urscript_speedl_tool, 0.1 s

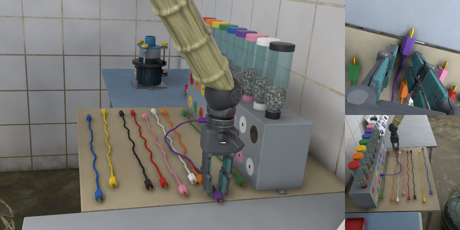R 131 478 904, 0 100 -6, -98 -1 -18, 28. Base. Camera 503, 2 32 95, 100 -5 0

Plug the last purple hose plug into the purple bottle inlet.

speedl(in_tool([0.001, -0.004, 0.009, 0.00, 0.00, 0.00]), a=5)
rq_move(192)
set_base([0.000, 0.000, 0.00])
